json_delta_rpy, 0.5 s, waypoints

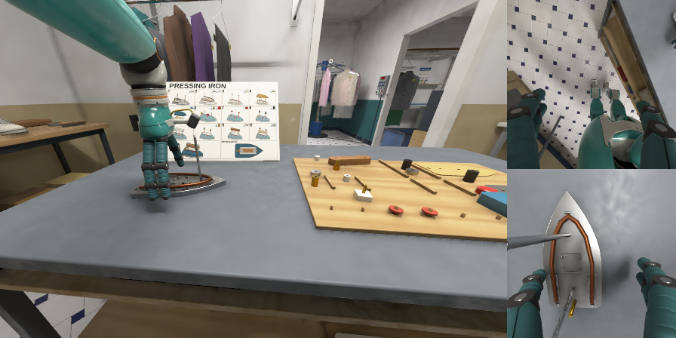R 528 -231 51, 1 -6 -100, -71 71 -5, 126, tips 0 -75 145, 12 74 147, -12 74 146. L 338 155 307, 0 0 -100, 0 -100 0, 126, tips 0 75 145, 12 -74 147, -12 -74 147. Base. Head -52 23. Camera 165 -73 212, 57 -72 -39, -78 -62 0

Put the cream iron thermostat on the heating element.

{"right": {"position": {"x": -22.1, "y": -15.0, "z": 87.2}, "rotation": {"roll": 0.4, "pitch": 0.0, "yaw": -1.3}, "grip": 0.75, "thumb": {"thumb_x": 0.0, "thumb_y": 18.0, "thumb_z": 0.4}, "index": {"index_x": 0.0, "index_y": -21.4, "index_z": 0.4}, "middle": {"middle_x": 0.0, "middle_y": -23.4, "middle_z": 0.4}}, "left": {"position": {"x": -0.2, "y": 0.1, "z": 0.2}}, "base": {"forward": 0.0, "left": 0.1, "turn_left": 0.0}, "head": {"pan": 0.1, "tilt": 0.0}}
